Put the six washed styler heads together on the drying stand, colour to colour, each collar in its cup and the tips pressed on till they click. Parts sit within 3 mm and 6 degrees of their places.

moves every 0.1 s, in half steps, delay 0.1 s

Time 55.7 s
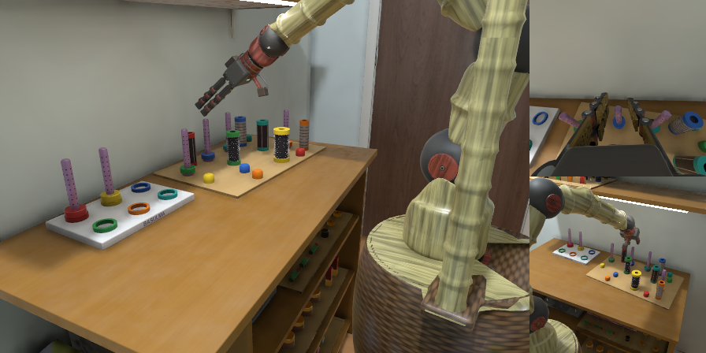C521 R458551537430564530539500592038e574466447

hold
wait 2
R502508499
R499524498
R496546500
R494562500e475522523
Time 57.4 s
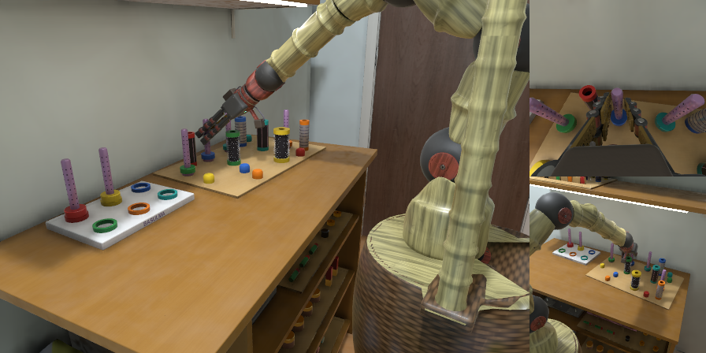C521 R455573538430565530539500592019e568477453

hold
hold
hold
hold
R507490497
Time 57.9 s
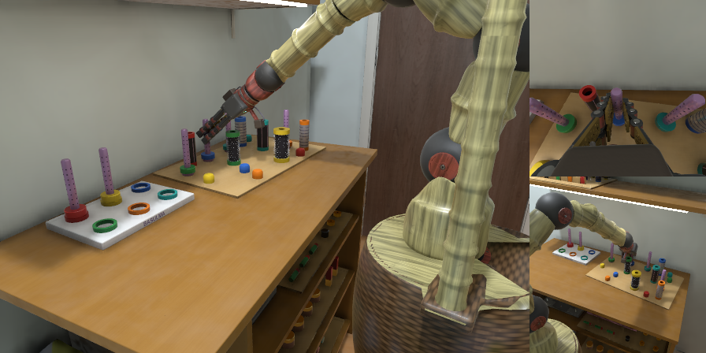C521 R455573538430565530539500592016e568477453

R514482492
R516472487501500502500
R517472484
R514474481
R511476480500498500500
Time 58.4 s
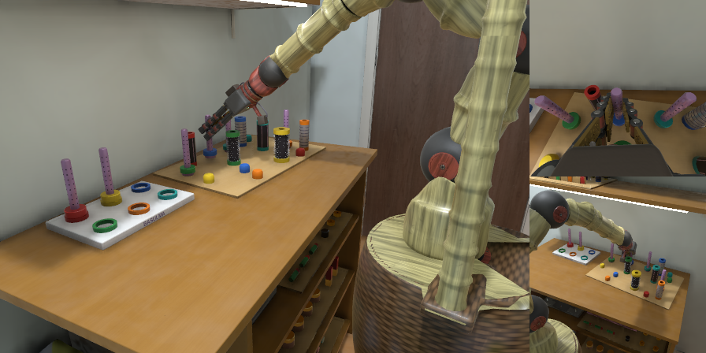C521 R458569536429564530539500592016e571474450

R510474476
R509474470500496500500
R509470455500494500500
R506462437500490500500
R501456415500488500500
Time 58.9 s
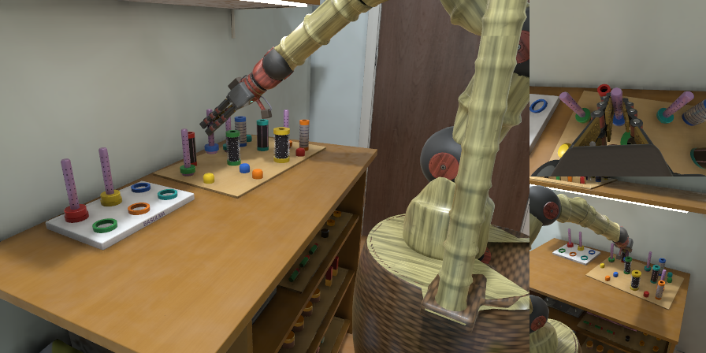C521 R460563528429564529537500593016e576470444

R493458401498484501500
R481464393497480499500
R468474392498478496500
R453484398498478496500
R442490403499478498500
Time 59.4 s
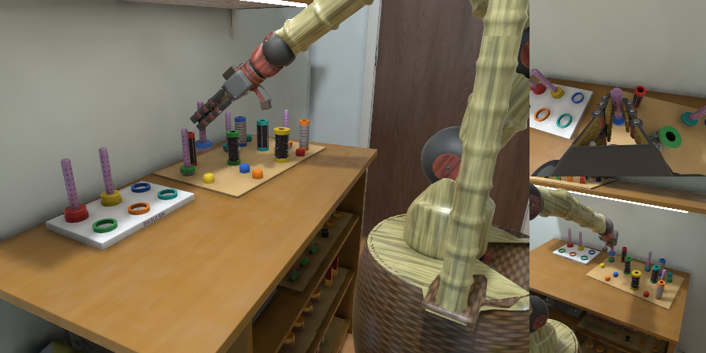C521 R455554501426565517522499598016e583464435

R430496410497478499500
R420500419497480499500
R413508432498482501500
R411512444499484503500
R421514457500488504500
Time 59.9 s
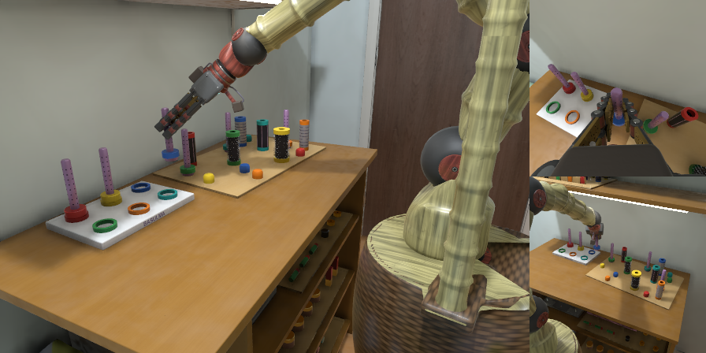C521 R438554482425566505507500600016e574464437

R434510471500492504500
R456506484499494503500
R473502492
R488498498
hold
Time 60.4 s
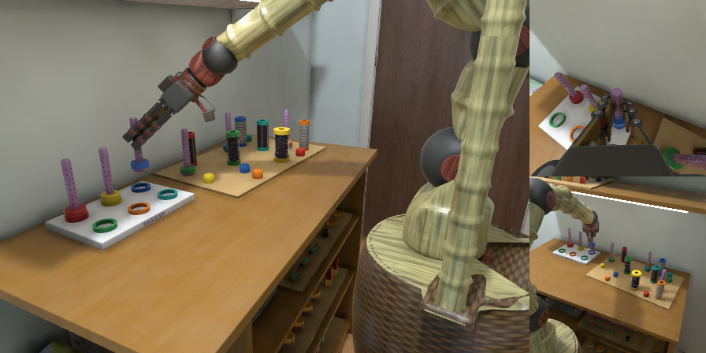C521 R422558475424565500500500600016e563468440

hold
hold
R501506502
R501518502
R501532502
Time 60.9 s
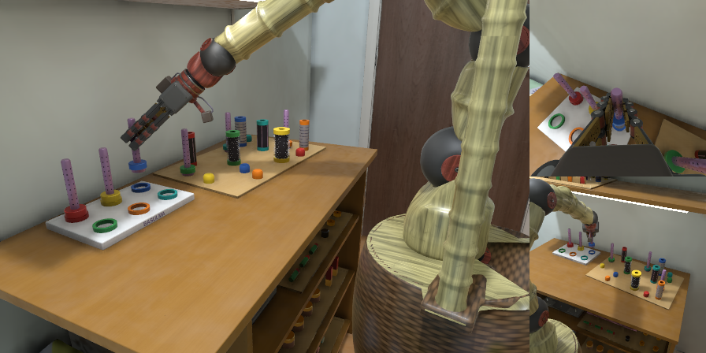C521 R422559475424565500500500600016e562469440

R502538504
R503538501
R503530501501500502500
R504520498
R504512500
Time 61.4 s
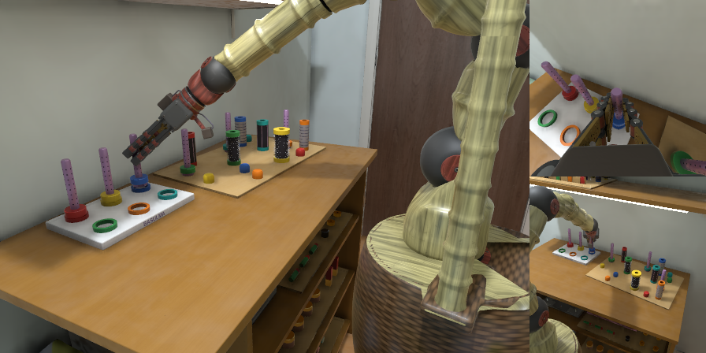C521 R421568475424565500500500600016e560474441

R504512500
R503516501
hold
hold
R503496501
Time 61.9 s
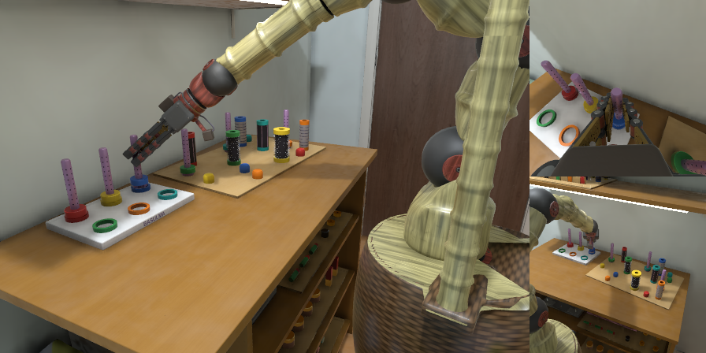C521 R421568475423564500500500600016e560476441

R503476501
R504454498
R506438498
R506450498
R503468501
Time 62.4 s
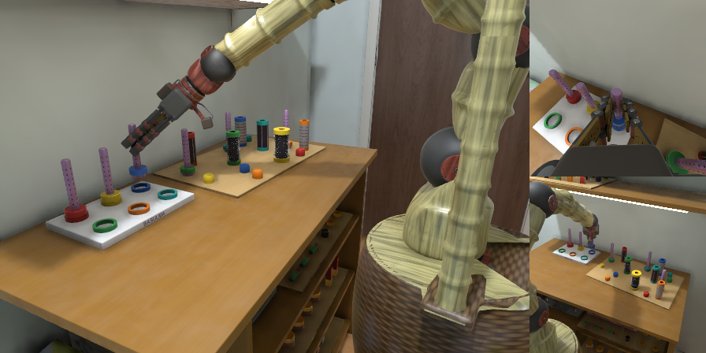C521 R422560475424565500500500600016e562471440

R501486502
hold
hold
hold
R504504500
R504516498
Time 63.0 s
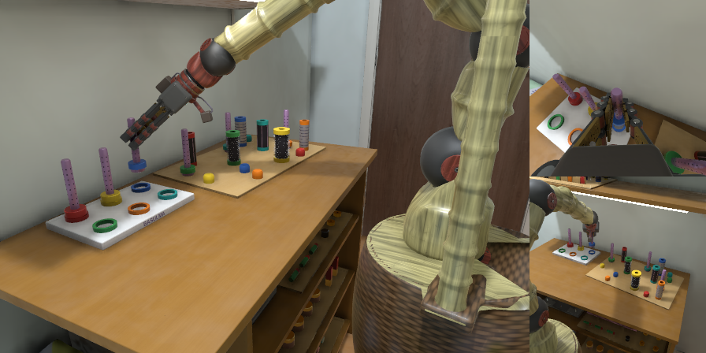C521 R421558475424565500500500600016e562469440

R504530498
R504536498
R504536500
R504530500
R504522500
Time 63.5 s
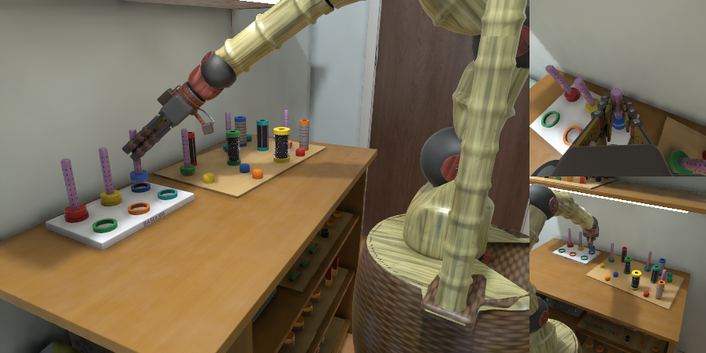C521 R422566475424565500500500600016e561473441

R503514501
R503506501
R503506501
hold
R502498499
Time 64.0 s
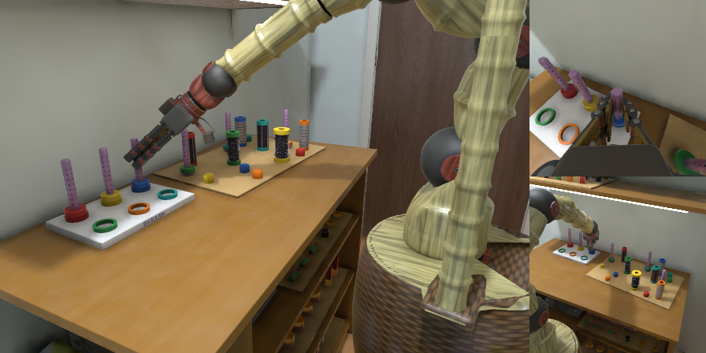C521 R422571475424565500500500600016e560476441

hold
hold
R503498501500500500517
hold
hold
hold
